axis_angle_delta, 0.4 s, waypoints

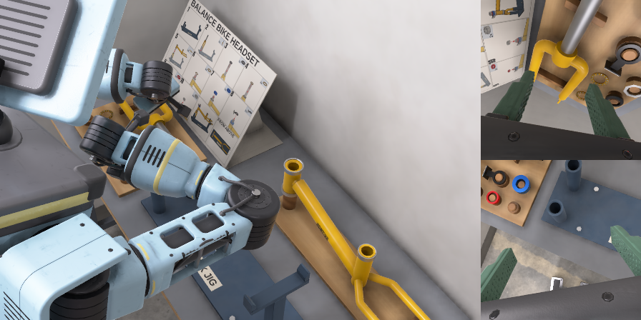R 391 34 242, 44 17 -88, 36 -93 0, 110. L 619 241 149, 29 42 -86, -96 13 -26, 60. Base. Camera -160 -758 1276, 51 46 -73, 68 -73 2

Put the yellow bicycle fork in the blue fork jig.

right position: 0.0 0.0 0.0; rotation: 0.76 0.60 0.24 0.2
left position: 1.9 0.1 -6.2; rotation: 0.52 0.77 -0.36 16.9
base: 0.0 0.0 0.0
